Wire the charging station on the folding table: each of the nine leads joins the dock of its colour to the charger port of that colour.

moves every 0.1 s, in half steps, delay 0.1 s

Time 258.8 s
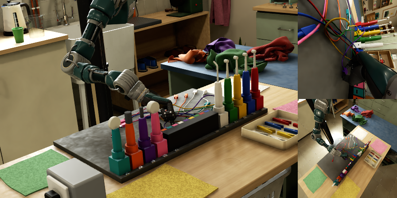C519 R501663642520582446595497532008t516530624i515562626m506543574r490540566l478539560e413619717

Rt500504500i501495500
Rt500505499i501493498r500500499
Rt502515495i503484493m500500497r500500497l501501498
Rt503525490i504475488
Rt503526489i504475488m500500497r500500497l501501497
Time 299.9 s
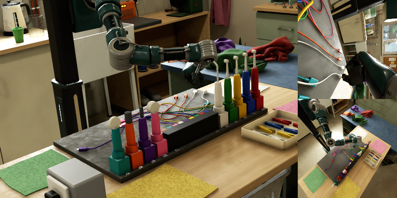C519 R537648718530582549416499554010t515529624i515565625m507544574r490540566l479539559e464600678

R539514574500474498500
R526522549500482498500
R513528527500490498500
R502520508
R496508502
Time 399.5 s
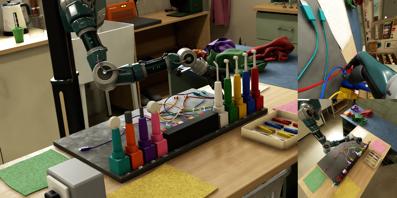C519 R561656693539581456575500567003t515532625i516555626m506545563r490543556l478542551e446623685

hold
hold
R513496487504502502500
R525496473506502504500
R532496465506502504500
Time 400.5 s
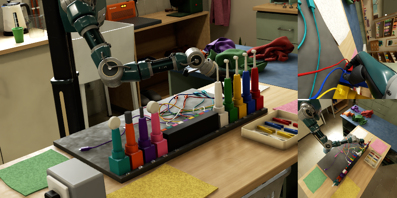C519 R567656687536584459575499566003t513532625i516555626m506545563r490543556l478542551e452619684

hold
hold
hold
R500498500
R502498498
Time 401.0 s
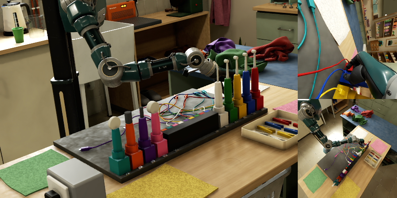C519 R567656687536584459575499566002t511532624i516555626m506545563r490543556l478542551e452619684

R504498496
R504500496
R502500496
R502498498
R502498496
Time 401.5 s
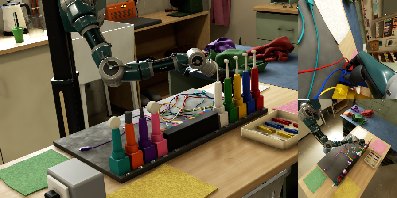C519 R568656685536584459575499566002t511532624i516555626m506545563r490543556l478542551e453618684

R502498496
R502498492t503516496i503484494
R505498488t503519494i503482492
R507498486t504522493i504480491
R509498484t504525491i504479490
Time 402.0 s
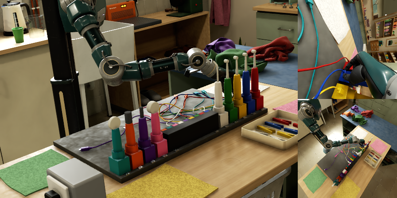C519 R569656685536584460575499566003t512532625i516553626m506545563r490543556l478542551e453618683

Rt503528490i504478490
Rt503529489i504477489
hold
Ri503478489
hold
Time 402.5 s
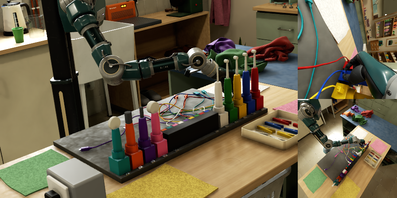C519 R569656684536584460575499566003t513531625i518552625m506545563r490543556l478542551e454617683

hold
R511500488
R513502489t505535485i504474486
R515502489t507535485i504472484
R506502494t513533486i505471484
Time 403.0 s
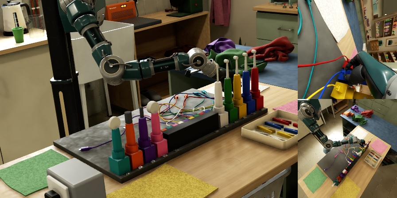C519 R570656683536584460575499566000t507532624i518551625m506545563r490543556l478542551e455617683

Rt519532487i504475486
R502494498t517530488i504476486
hold
hold
hold
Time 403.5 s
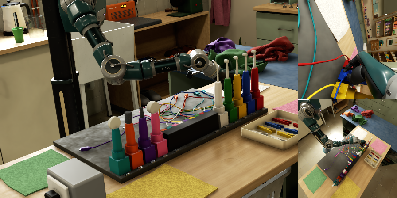C519 R570657682536584460575500566000t500536622i518546624m506545563r490543556l478542551e455617683

hold
hold
hold
hold
R492492508
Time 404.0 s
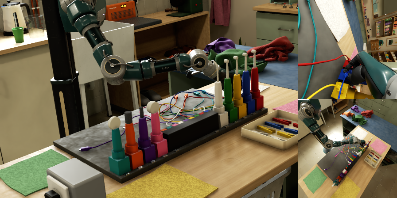C519 R570657683536584460575500566000t499538621i518544623m506545563r490543556l478542551e455617683

R481494517500502500500t518526492i503481489
R473500521502512502500t519520495i502486492
R473504521504522504500t509500502i499506505e485526525
R479506515506530504500t508493505i498513508r500500499
R483510511508536504500i497512507
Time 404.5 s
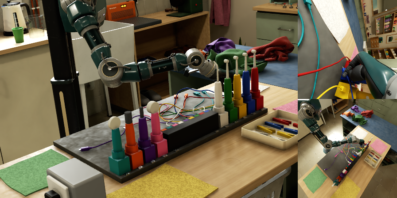C519 R566657685532585458580499560000t508555617i521529615m506546563r490543556l478542551e451620685

R486514507510538504500t506492505i498512506
R488516507510538504500
R490518506508534504500t507491505i498512506
R492518506508528504500i498513506r500500501
R494514506506522502500t508491505i497514507m500499501l501500501
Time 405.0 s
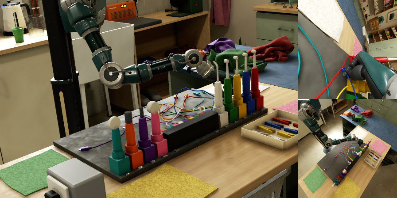C519 R563661687515589458595499533000t507555617i520530617m506546563r490543555l478542551e452626695

R496512506504516502500m500498502r500499502l501499502
R496508506i497514507m500498503r500499503l501499503
Rt510492505i497516508m500499504r500499503
Rm500499505r500499503l500499503
Rm500499505r500499503l500499503
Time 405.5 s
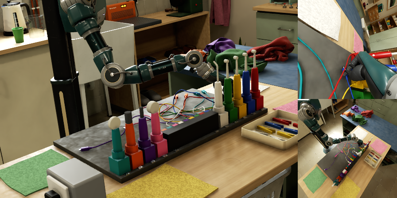C519 R562663688509591459598500521000t505552619i521530616m506545564r490542559l479541553e452627698

Rt511491505i497519509m500499506r500499503l500499503
Ri496519509m500499506r500499503l500499503
Rt511490505i496520509m500499506r500499503
Ri497517507m500500504l501500502
Rm500500503r500500502
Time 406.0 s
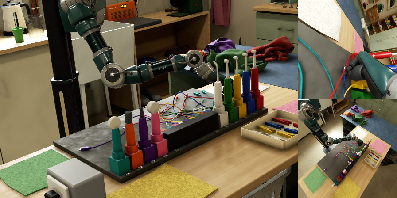C519 R561663688509591459598500521000t505549621i520534619m506543571r490540564l478539558e452627698

hold
hold
R500504502t509493503
R500502502i498514505
Rt508489503i497520505l500500501
